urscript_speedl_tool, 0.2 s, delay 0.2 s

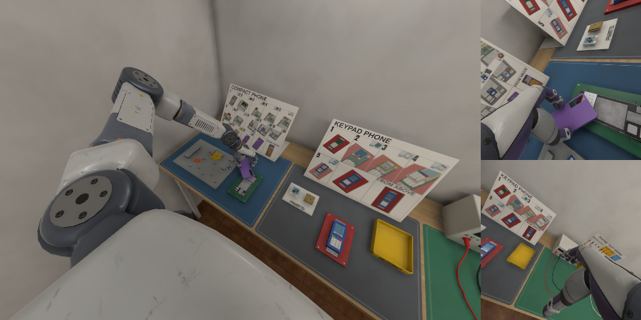R 554 272 -64, 0 100 0, 62 0 78, 96, tips 15 -12 123, 21 106 124, 4 106 125, -13 107 122, -28 104 102. L 26 638 500, -11 99 -7, -95 -12 -28, 43, tips 15 -19 124, 23 -76 125, 7 -78 126, -10 -43 56, -22 -42 52. Head 39 50. Camera 1538, 0 77 64, 100 0 0

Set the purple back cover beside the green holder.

speedl(in_tool([0.000, 0.000, 0.000, 0.00, 0.00, 0.00]), a=5) # right
rq_move(0) # right
set_thumb([0.000, 0.000, 0.000]) # right
set_index([0.000, 0.000, 0.000]) # right
set_middle([0.000, 0.000, 0.000]) # right
set_ring([0.000, 0.000, 0.000]) # right
set_little([0.000, 0.000, 0.000]) # right
speedl(in_tool([0.018, -0.049, -0.006, 0.07, 0.05, -0.67]), a=5) # left
rq_move(180) # left
set_thumb([0.000, 0.000, 0.000]) # left
set_index([0.000, 0.000, 0.000]) # left
set_middle([0.000, 0.000, 0.000]) # left
set_ring([0.000, 0.000, 0.000]) # left
set_little([0.000, 0.000, 0.000]) # left
set_head([0.00, 0.00])
